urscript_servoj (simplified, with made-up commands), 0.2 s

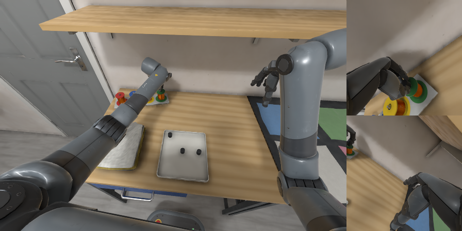R joints 34 25 -1 122 24 -115 23, 556 -252 1092, 0 0 -100, 100 0 0, 96, tips 17 -13 122, 29 106 123, 6 107 125, -18 107 121. L joints 52 17 -21 55 16 -66 28, 779 191 899, 0 0 -100, -100 -8 0, 13, tips 16 -31 123, 25 -60 125, 6 -61 124, -14 -43 56. Torso joints 649. Base. Head 9 49. Camera 128 11 1401, 65 10 -75, 15 -99 0
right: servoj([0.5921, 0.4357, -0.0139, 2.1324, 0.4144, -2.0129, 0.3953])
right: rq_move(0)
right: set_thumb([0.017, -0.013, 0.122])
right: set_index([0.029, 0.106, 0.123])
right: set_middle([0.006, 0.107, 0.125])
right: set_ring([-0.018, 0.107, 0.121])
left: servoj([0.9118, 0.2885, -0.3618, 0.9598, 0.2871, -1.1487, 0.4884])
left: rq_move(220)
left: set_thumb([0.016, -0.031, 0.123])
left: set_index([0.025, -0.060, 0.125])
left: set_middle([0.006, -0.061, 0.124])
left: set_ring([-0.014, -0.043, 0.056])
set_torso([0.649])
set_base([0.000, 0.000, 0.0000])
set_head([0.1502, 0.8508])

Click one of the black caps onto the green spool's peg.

right: servoj([0.5929, 0.4356, -0.0148, 2.1310, 0.4141, -2.0125, 0.3956])
left: servoj([0.9125, 0.2872, -0.3628, 0.9540, 0.2861, -1.1437, 0.4888])
left: rq_move(254)
left: set_thumb([0.018, -0.044, 0.119])
left: set_index([0.024, -0.052, 0.122])
left: set_middle([0.006, -0.056, 0.122])
left: set_ring([-0.013, -0.043, 0.056])
set_base([0.000, 0.000, 0.0004])
set_head([0.1526, 0.8508])
